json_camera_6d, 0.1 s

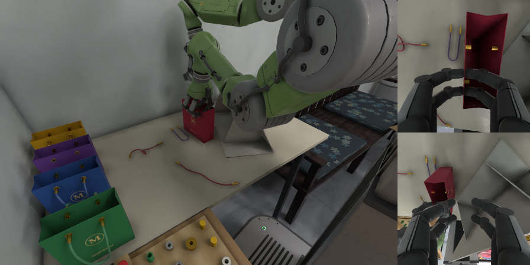R 23 -228 787, 21 91 37, 76 -39 52, 29, tips 18 -23 146, 18 22 146, -18 22 146, -18 -22 147. L -6 -75 747, -10 72 69, 77 -39 51, 0, tips 19 8 130, 18 -6 130, -18 -6 130, -18 7 131. Base. Camera 509, -2 -81 -59
{"right": {"position": [0.023, -0.228, 0.787], "rotation": [-0.615, -0.167, 0.771, 0.759, -0.389, 0.521], "gripper": 0.029, "thumb": [0.018, -0.023, 0.146], "index": [0.018, 0.022, 0.146], "middle": [-0.018, 0.022, 0.146], "ring": [-0.018, -0.022, 0.147]}, "left": {"position": [-0.006, -0.075, 0.747], "rotation": [-0.635, -0.581, 0.509, 0.766, -0.386, 0.514], "gripper": 0.000, "thumb": [0.019, 0.008, 0.130], "index": [0.018, -0.006, 0.130], "middle": [-0.018, -0.006, 0.130], "ring": [-0.018, 0.007, 0.131]}, "base": [0.000, 0.000, 0.000]}

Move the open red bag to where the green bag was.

{"right": {"position": [0.023, -0.228, 0.787], "rotation": [-0.615, -0.167, 0.771, 0.759, -0.390, 0.521], "gripper": 0.029, "thumb": [0.018, -0.023, 0.146], "index": [0.018, 0.023, 0.146], "middle": [-0.018, 0.023, 0.146], "ring": [-0.018, -0.023, 0.146]}, "left": {"position": [-0.007, -0.074, 0.747], "rotation": [-0.636, -0.580, 0.509, 0.765, -0.387, 0.515], "gripper": 0.000, "thumb": [0.019, 0.009, 0.130], "index": [0.018, -0.007, 0.130], "middle": [-0.018, -0.007, 0.130], "ring": [-0.018, 0.008, 0.131]}, "base": [0.000, 0.000, 0.000]}
